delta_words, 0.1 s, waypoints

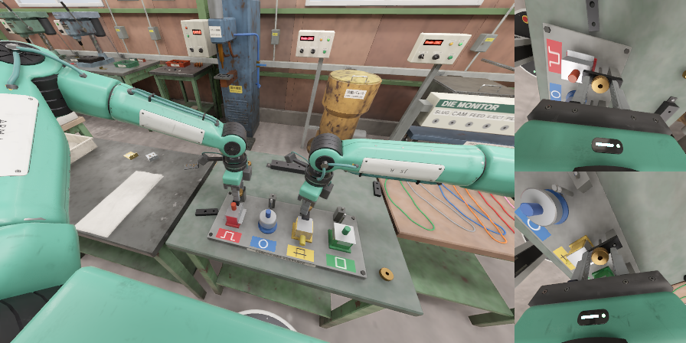R 159 451 320, 0 100 0, 56 0 83, 40. L -64 452 376, 0 100 0, 18 0 98, 40. Base. Camera 558, 0 69 73, 100 0 0

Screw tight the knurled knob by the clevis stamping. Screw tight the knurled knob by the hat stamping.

R right 0 cw 1 close 16 L away 1 cw 1 close 16 B500500500
